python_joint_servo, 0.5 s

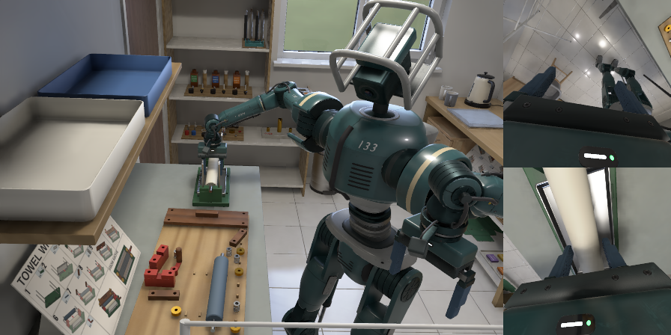R joints 96 115 -118 92 -94 68 -82, 182 -641 77, 0 0 -100, 86 -51 0, 54. L joints 19 104 6 121 115 -104 33, 298 388 370, 0 0 -100, 0 -100 0, 110. Torso joints 487. Base. Camera 864 690 887, -48 -74 -47, -85 53 4
right.servo_j([1.675, 2.016, -2.059, 1.600, -1.635, 1.179, -1.432])
right.gripper.move(0.054)
left.servo_j([0.332, 1.808, 0.097, 2.120, 2.001, -1.809, 0.573])
left.gripper.move(0.110)
torso.move(0.487)
base.move(0.000, 0.000, 0.000)

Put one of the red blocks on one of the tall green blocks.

right.servo_j([1.647, 2.041, -1.746, 1.795, -1.680, 1.464, -1.396])
right.gripper.move(0.094)
left.servo_j([0.330, 1.809, 0.098, 2.119, 2.001, -1.809, 0.573])
